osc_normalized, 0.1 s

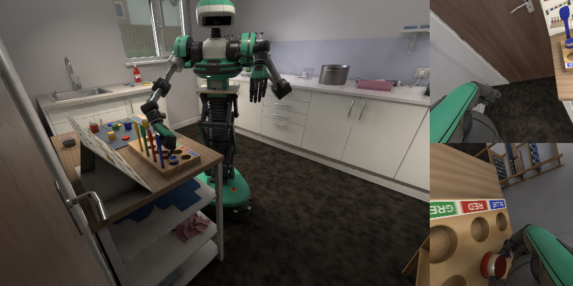R 625 -108 904, 42 -10 -90, 6 99 -8, 21, tips 14 21 124, 15 69 125, 7 45 63, -11 43 56, -22 42 51. L 420 267 1127, 0 0 -100, -100 0 0, 96, tips 15 12 123, 21 -106 124, 4 -106 125, -13 -107 122, -28 -104 102. Base. Camera 1315 304 1347, -86 -22 -46, -23 97 -3

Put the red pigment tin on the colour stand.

[0.000, 0.000, -0.011, 0.000, 0.000, 0.000, 0.86, -0.015, -0.127, 0.032, -0.018, 0.115, 0.036, 0.000, 0.000, 0.000, 0.000, 0.000, 0.000, 0.000, 0.000, 0.000, 0.000, 0.000, 0.000, 0.000, 0.000, 0.000, -1.00, 0.000, 0.000, 0.000, 0.000, 0.000, 0.000, 0.000, 0.000, 0.000, 0.000, 0.000, 0.000, 0.000, 0.000, 0.000, 0.000, 0.000, 0.000]
